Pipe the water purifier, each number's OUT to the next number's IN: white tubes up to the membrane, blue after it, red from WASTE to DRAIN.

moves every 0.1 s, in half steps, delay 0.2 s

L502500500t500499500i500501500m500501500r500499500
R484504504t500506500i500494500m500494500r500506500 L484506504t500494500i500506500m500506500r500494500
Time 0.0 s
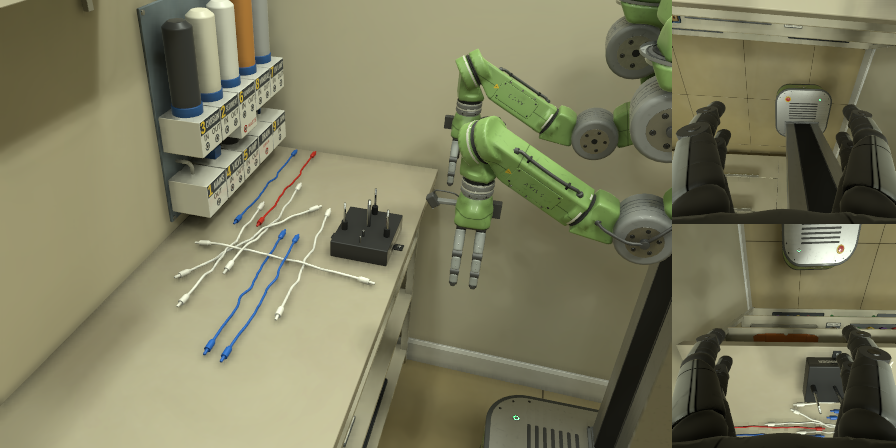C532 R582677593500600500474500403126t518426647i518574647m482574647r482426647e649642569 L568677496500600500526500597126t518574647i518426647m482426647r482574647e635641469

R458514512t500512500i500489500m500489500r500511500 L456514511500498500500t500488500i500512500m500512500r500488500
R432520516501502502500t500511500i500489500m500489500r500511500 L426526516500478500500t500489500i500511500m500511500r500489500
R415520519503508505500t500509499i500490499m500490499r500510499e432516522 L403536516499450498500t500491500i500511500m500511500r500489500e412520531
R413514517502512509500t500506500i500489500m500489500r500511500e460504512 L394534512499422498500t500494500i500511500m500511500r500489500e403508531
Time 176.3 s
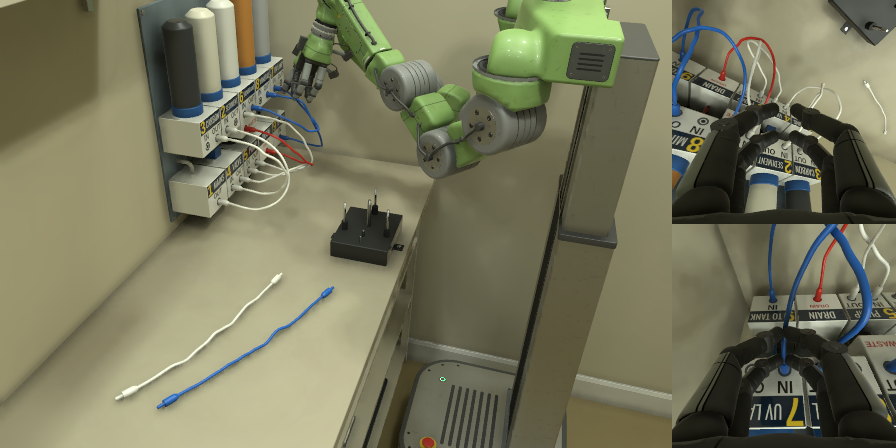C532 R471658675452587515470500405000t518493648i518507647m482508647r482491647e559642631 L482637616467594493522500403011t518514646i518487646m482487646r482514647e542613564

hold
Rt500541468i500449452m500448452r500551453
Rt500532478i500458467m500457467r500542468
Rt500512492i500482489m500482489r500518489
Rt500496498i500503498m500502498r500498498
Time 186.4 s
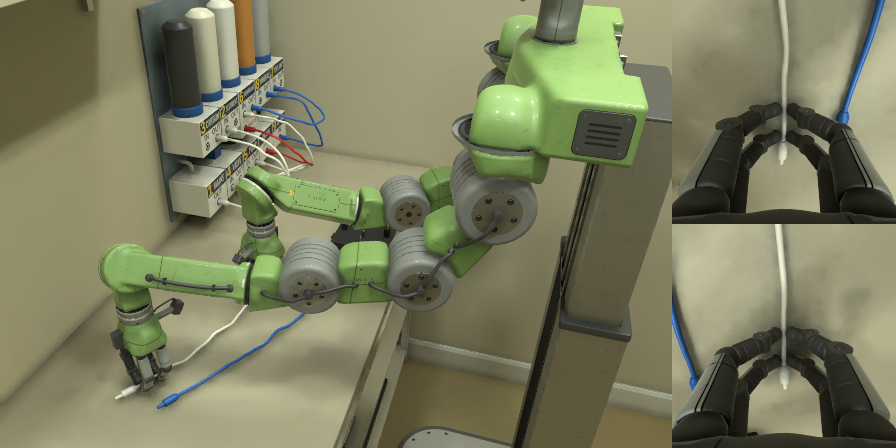C532 R464715520499600500412499548002t518491647i518510647m482509647r482490647e540665529 L417714452500600500571500429003t518509648i518490648m482491648r482510648e494650446

Ri500493499m500493499 Lt500488494i500515493m500515493r500485493
Rt500502499i500497499m500495499r500508499 Lt500473484i500536477m500536477r500464477
Rt500519490i500475486m500475486r500525487 Lt500461473i500550458m500550457r500450457
Rt500533479i500457468m500457468r500543469 Lt500458467i500554450m500553449r500447449
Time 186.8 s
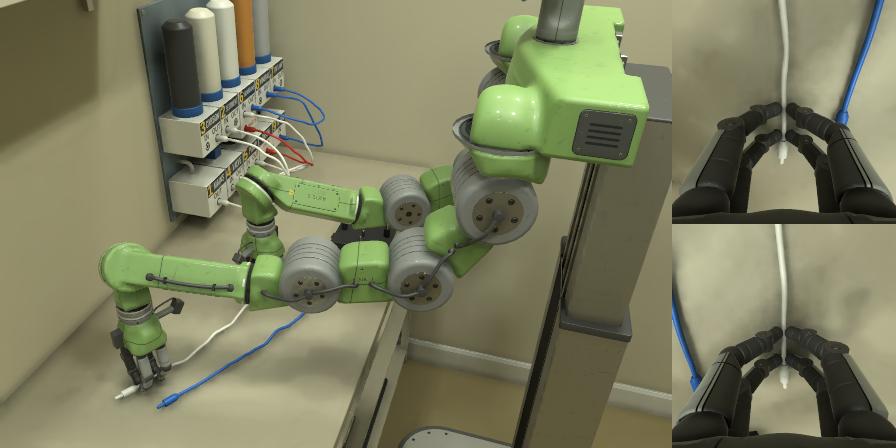C532 R464714520499600500412499548001t518492649i518509648m482509648r482490648e540665529 L417714452499600500571500429002t518509648i518490648m482491648r482509648e495650446

Rt500542467i500447449m500447448r500553449 Lt500459468m500552450r500447450
R504492501500496498500m500447449r500552450 L505494505500502500500
R505464505503488497500i500449451r500552451 L509468513498508501500
R502428515507474498500 L513440530495516505500
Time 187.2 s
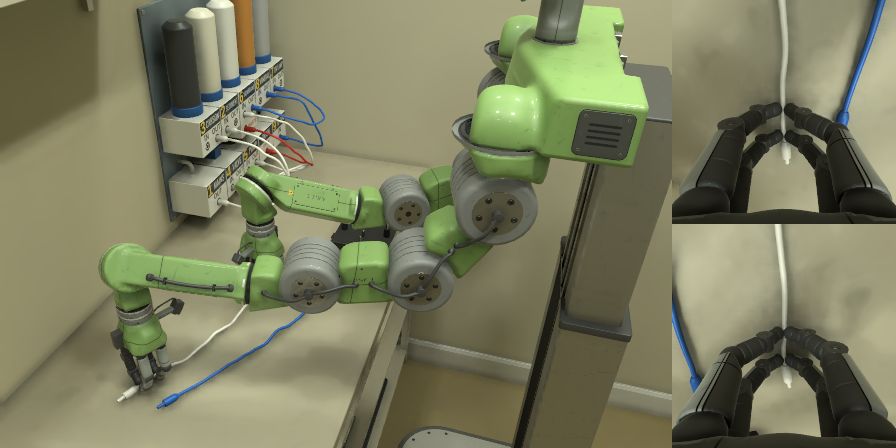C532 R464714520500600500412500548000t518493648i518507647m482508648r482492648e540665529 L417714452500600500570500429001t518507647i518490648m482492648r482508648e495650446

R505400530511456497500 L523424555493524511500
R507390545513448497500i500449451 L532426578491530512500
R506392557513446497500 L536434594491532512500
R504404565513448497500 L534444602491530510500
